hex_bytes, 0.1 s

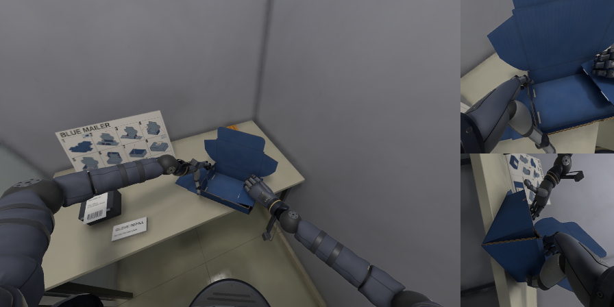R 105 642 396, -2 62 78, -81 -47 35, 56, tips 15 11 124, 21 81 125, 4 82 125, -13 83 121, -28 86 110. L -108 635 427, 39 89 -23, -28 -13 -95, 96, tips 15 29 112, 23 -123 113, 3 -125 113, -12 -124 110, -29 -120 89. Base. Camera 703, 0 73 69, 100 0 0

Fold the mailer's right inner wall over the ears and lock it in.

8008008008008008006DE80080080080880F8018008008008008008008008008007EF80282084A803826000800800800800800800800800800800800800800800800800800800
